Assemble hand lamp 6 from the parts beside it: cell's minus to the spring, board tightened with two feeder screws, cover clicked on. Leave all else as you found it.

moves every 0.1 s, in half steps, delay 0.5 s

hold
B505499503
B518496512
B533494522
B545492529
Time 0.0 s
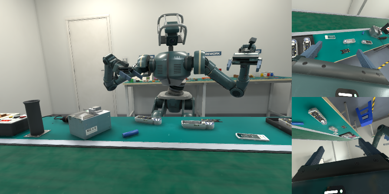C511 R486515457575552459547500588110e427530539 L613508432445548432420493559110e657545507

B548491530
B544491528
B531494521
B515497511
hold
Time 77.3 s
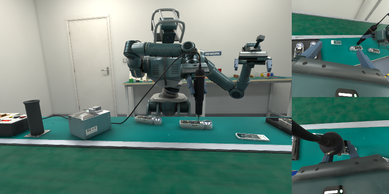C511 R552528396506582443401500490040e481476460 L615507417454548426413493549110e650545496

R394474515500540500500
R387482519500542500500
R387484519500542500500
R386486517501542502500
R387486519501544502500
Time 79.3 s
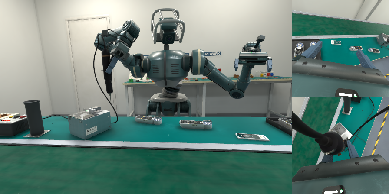C511 R452504411447583480465501594040e434461482 L615508417454548426413493549110e650545496

hold
hold
hold
hold
R499502498
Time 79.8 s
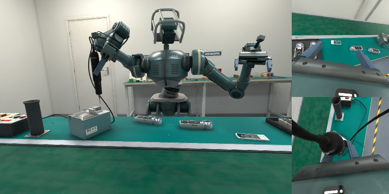C511 R445506412446583485474500596040e432463483 L615508417454548426413493549110e650545496

R499510496
R501516496
R501518498
R500520500
R501522502
R501516502
R501506502
R500500500
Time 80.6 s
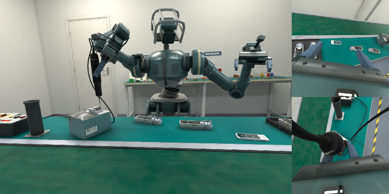C511 R445509411446583485473500596040e432464482 L615508417454548426413493549110e650545496

hold
hold
hold
hold
hold
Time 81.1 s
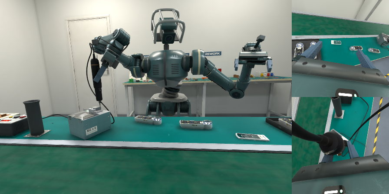C511 R445513412446583485473500596040e431466482 L615508417454548426413493549110e650545496

hold
R501500502
R501504502
R501506502
R501504502
R500504500
hold
R502502499
hold
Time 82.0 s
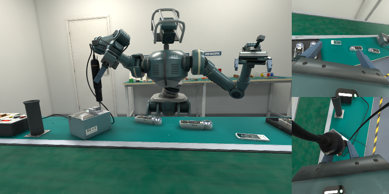C511 R445514412446583485473500596040e431466482 L615508417454548426413493549110e650545496

hold
R500502500500500500500
hold
hold
hold
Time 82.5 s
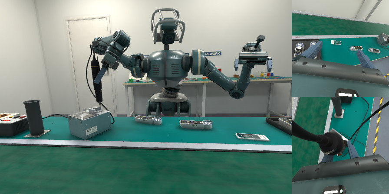C511 R445515412445582485474500596040e431466482 L615508417454548426413493549110e650545496

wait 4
R500502500500500500509
hold
R499502498500500500509
hold
R500502500498500499509
hold
hold
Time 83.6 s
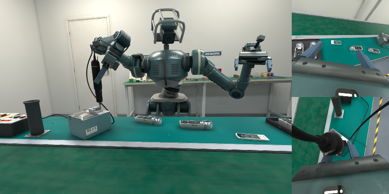C511 R445515412445582485474500596043e431466482 L615508417454548426413493549110e650545496

R499502498500500500500
hold
hold
hold
hold
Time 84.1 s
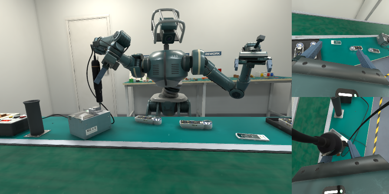C511 R445515412445582485474500596045e431466482 L615508417454548426413493549110e650545496

hold
R499502498500500500490
hold
hold
R498502501498500501490
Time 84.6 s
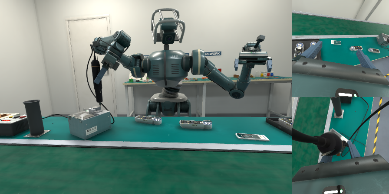C511 R445515412445582485474500596045e431466482 L615508417454548426413493549110e650545496

R498500501500500500490
R500500500500500500490
hold
hold
hold
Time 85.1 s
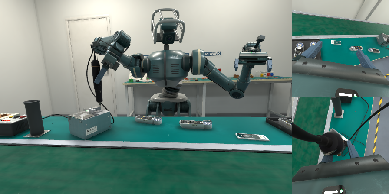C511 R445515412445582485474500596040e431466482 L615508417454548426413493549110e650545496

hold
hold
hold
hold
hold
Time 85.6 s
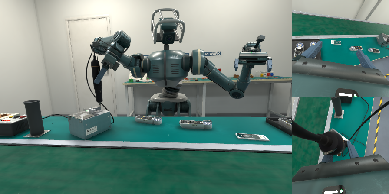C511 R445515412445582485474500596040e431466482 L615508417454548426413493549110e650545496

hold
hold
hold
hold
hold
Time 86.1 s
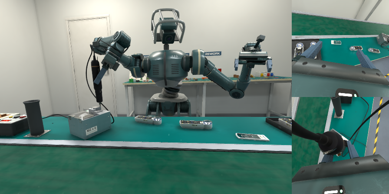C511 R445515412445582485474500596040e431466482 L615508417454548426413493549110e650545496

hold
hold
hold
hold
hold
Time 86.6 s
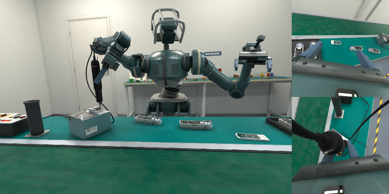C511 R445515412445582485474500596040e431466482 L615508417454548426413493549110e650545496

hold
hold
hold
hold
hold
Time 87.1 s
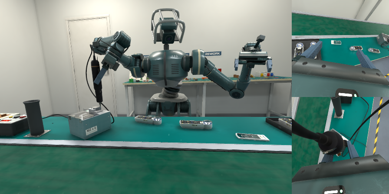C511 R445515412445582485474500596040e431466482 L615508417454548426413493549110e650545496

hold
hold
hold
hold
hold
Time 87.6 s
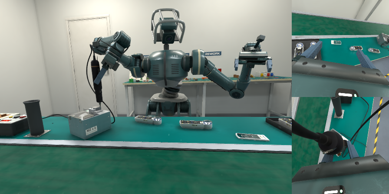C511 R445515412445582485474500596040e431466482 L615508417454548426413493549110e650545496

hold
hold
hold
hold
hold
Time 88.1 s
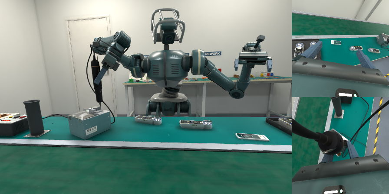C511 R445515412444582485474500596040e431466482 L615508417454548426413493549110e650545496

hold
hold
hold
R501488502
R501472502
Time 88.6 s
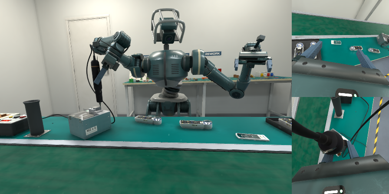C511 R445515412445582485474500596040e431466482 L615508417454548426413493549110e650545496

R506450500
R520438498500496500500
R556458493500480500500
R590488489498464501500e526482491
R609506488498458501500e531488483
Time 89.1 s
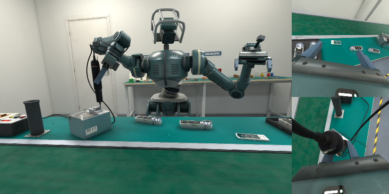C511 R445514412445582485473500596040e432465482 L615508417454549426413493549110e650545496

R609510490500458500500e533494478
R609514490500460500500e537498475
R611514490500460500500e541500474
R611512490500458500500e543500476
R611510490500458500500
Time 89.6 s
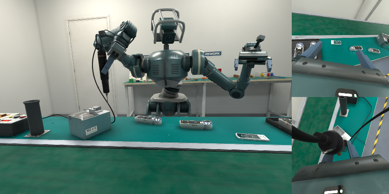C511 R459505410449582475456500590040e438460480 L615508417454549426413493549110e650545496

R613512489500458500500
R613512489498460501500
R613512489498458499500
R611510490499458498500
R611510490500460500500
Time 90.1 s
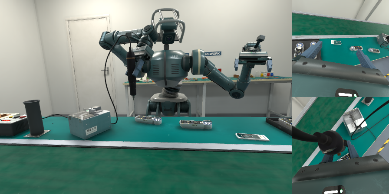C511 R486509408460582459428500569040e447460474 L615508417454549426413493549110e650545496

R614512491500458500500
R612512492500458500500
R609512490498460499500
R601520491498464499500
R583526493500468500500
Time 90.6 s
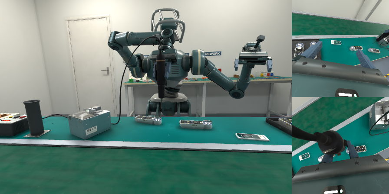C511 R520513405481582446405500533040e464463466 L615508417454549426413493549110e650545496

R547528497500482500500
R514526498
R498516501
hold
R498498501
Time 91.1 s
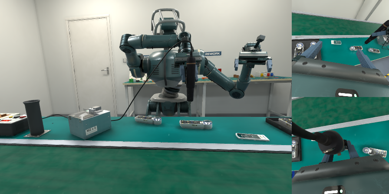C511 R550518403502582443400500497040e480470462 L615508417454549426413493549110e650545496

hold
hold
hold
hold
hold
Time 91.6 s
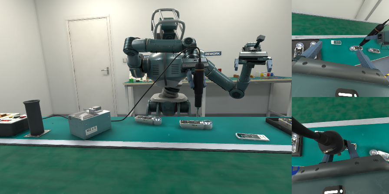C511 R554523402505582443400500491040e481472461 L615508417454548426413493549110e650545496

hold
hold
hold
hold
hold
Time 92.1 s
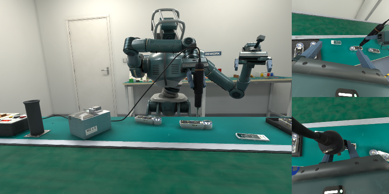C511 R553523402505582443400500492040e481472461 L615508417454548426413493549110e650545496

hold
hold
hold
hold
hold
